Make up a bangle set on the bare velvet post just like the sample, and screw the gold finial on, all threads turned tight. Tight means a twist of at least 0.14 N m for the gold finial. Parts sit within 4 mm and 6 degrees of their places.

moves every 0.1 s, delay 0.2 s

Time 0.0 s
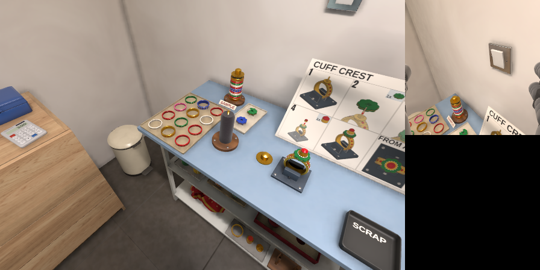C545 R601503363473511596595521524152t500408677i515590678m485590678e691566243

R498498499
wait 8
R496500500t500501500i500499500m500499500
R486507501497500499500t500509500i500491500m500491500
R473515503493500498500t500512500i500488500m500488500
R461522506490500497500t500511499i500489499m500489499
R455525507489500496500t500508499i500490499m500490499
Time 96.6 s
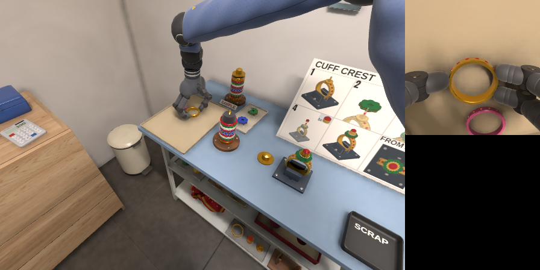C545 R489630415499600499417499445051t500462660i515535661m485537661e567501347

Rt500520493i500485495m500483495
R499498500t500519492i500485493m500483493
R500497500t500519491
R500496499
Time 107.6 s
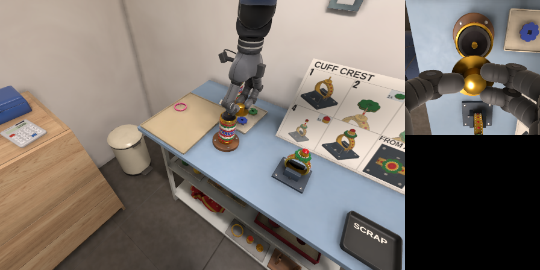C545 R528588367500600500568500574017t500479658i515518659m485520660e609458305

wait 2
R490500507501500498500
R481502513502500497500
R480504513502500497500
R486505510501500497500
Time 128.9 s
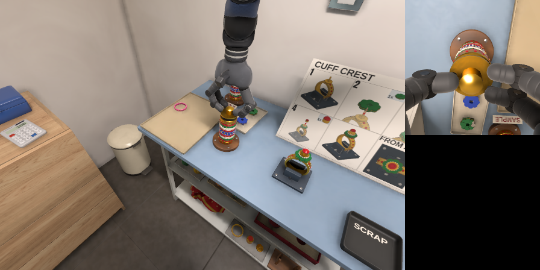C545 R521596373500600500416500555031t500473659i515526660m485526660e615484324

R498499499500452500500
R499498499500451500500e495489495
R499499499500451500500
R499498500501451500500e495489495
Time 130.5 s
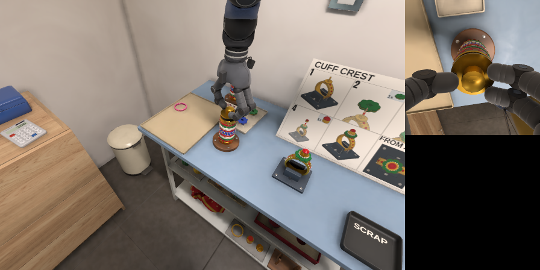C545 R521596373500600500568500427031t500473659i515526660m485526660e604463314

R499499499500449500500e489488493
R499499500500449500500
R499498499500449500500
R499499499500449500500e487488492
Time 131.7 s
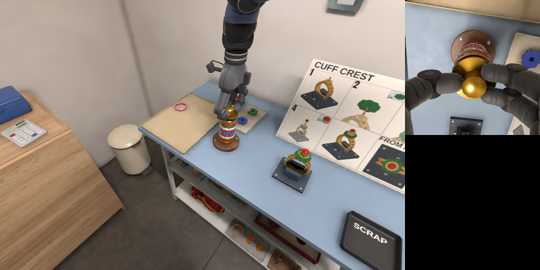C545 R521597374500600500556500583019t500477657i515519659m485520659e590450307

Rt500515493i500488495m500487495
R499505499500503500500
R499505499500519501500t500515493m500486495
R499505499499538501500
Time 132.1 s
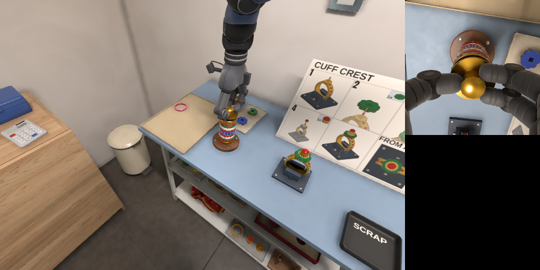C545 R521598374501600500556499583017t500478656i515517658m485519658e589450307

R499505499499548501500e515517512
R498505499499550501500i500488495e514517511
R498505499500551501500
R498505498500551501500
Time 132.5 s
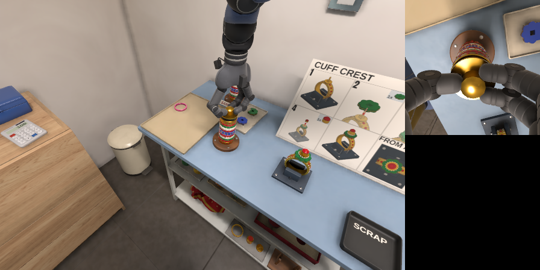C545 R521597374501600500590499543017t500478657i515517658m485519658e593454309

R498505498500551501500
R498505498500551501500e515518511
R498505498500550501500e514517510
R498505498500550501500e515519510
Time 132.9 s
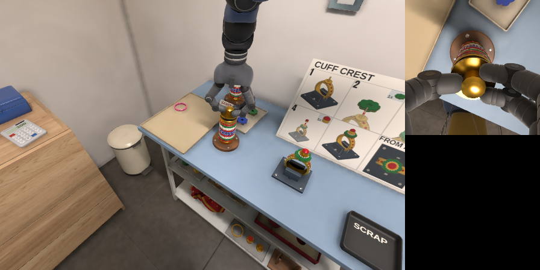C545 R521597374501600500596499471017t500478657i515517659m485519659e599459313

R497505498500551501500e516520510
R497505498501551501500e515520510
R497505498501550501500e514519510
R497505498501550500500e512519510
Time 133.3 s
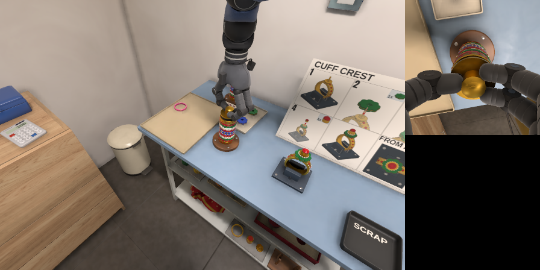C545 R521597374501600499551499414017t500478657i515517659m485519659e603465316

R496505498501551500500e511519510
R496505498501551500500e510518509
R496505499501550500500e509517509
R496505499501550500500e508517509
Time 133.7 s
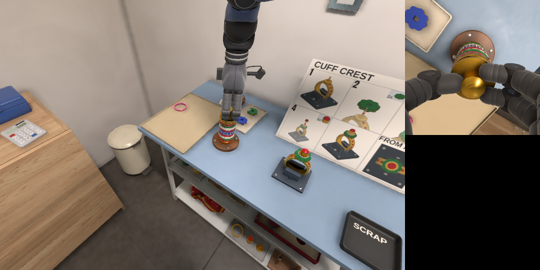C545 R521597374500600499480499402017t500478657i515517659m485519659e608471319

R496505499501551499500e507517509
R496505500500551499500e505517509
R496505500500550499500e505517509
R497505500500550499500e504516509
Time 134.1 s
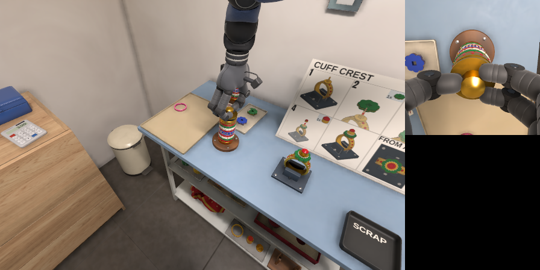C545 R521598374499600500420499440017t500478657i515516658m485519659e611477321

R497505500500551499500e503515509
R497505500500551499500e503516509
R497505502500551499500e502516509
R498505503499552499500e502516508
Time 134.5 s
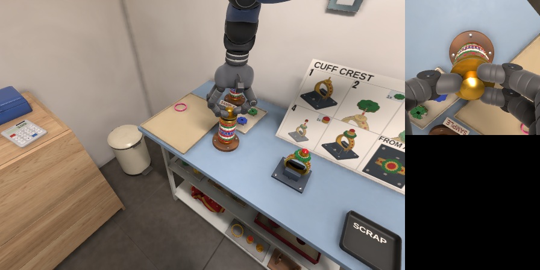C545 R521598373499600500400499509016t500478657i515513658m485519659e614482323

R499505503499542499500
R500504503499522499500
R500504503499508499500
hold
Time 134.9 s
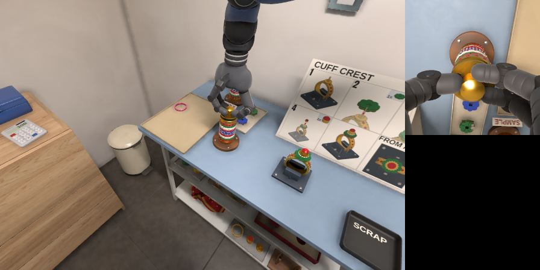C545 R521597373500600501423499564013t500478657i515507657m485520659e616486325

hold
Rt500508497i500499499m500492498
Rt500499500i500501500m500499500
Rt500498500i500502500m500501500
Rt500497500i500503500m500503500
Rt500496501i500505501m500505501
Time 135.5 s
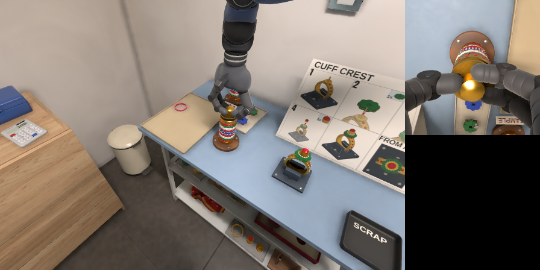C545 R521598373500600501424500565013t500478656i515507656m485520658e615486326

Rt500494502i500513502m500508502
Rt500493504i500518504m500510504
Rt500493505i500521505m500511505
Rt500494505i500518504m500510505
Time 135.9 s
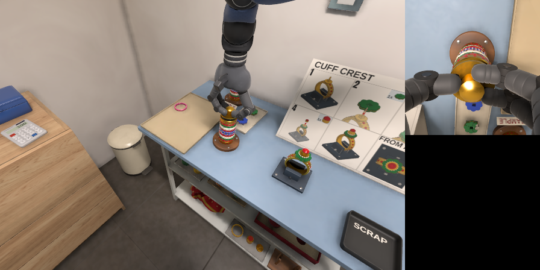C545 R521598373500600501425500566018t500475655i515510656m485521657e615486326

Rt500494505i500515504m500509505
R499498500t500486505i500519503m500517506e499494497
R499487500t500480512i500528512m500530518e493473487
R498475496501501500500t500466519i500528518m500533519e489457476
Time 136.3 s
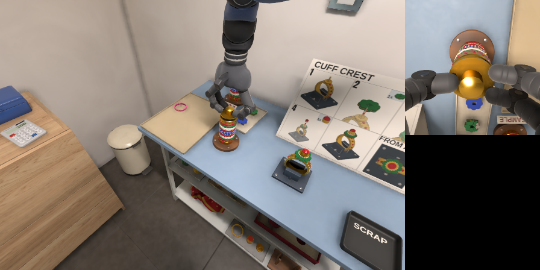C545 R521597374500600500425500566033t500472657i515528658m485527659e615486325

R497465490504500500500t500472514i500511513m500521511e494459472
R496467480509500499500t500489506i500502507m500502503e503470474
R495475470514500498500t500500501i500496502m500495500e507476476
R493482464517500497500t500507499m500494500e504477477
